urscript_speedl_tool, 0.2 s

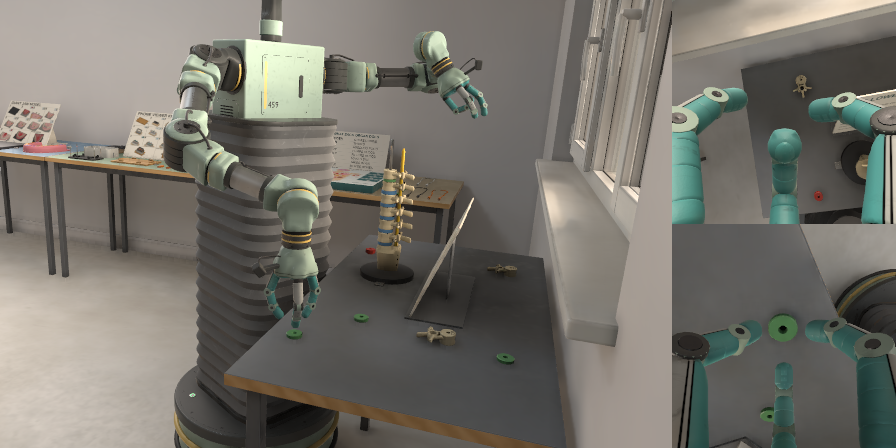R -63 474 1071, 0 100 0, -21 0 98, 44, tips 0 -30 147, 26 15 147, -26 15 147. L 395 86 1624, 57 80 -20, -6 -20 -98, 48, tips 0 32 139, 38 -22 147, 18 11 95. Base. Camera 523, 1 25 97, 100 -5 0

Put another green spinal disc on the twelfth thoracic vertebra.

speedl(in_tool([-0.009, 0.004, 0.066, -0.02, 0.01, 0.00]), a=5) # right
rq_move(176) # right
set_thumb([0.000, 0.000, 0.000]) # right
set_index([0.000, 0.000, 0.000]) # right
set_middle([0.000, 0.000, 0.000]) # right
speedl(in_tool([0.000, 0.000, 0.000, 0.00, 0.00, 0.00]), a=5) # left
rq_move(169) # left
set_thumb([0.000, 0.000, 0.000]) # left
set_index([0.000, 0.000, 0.000]) # left
set_middle([0.000, 0.000, 0.000]) # left
set_base([0.000, 0.000, 0.00])
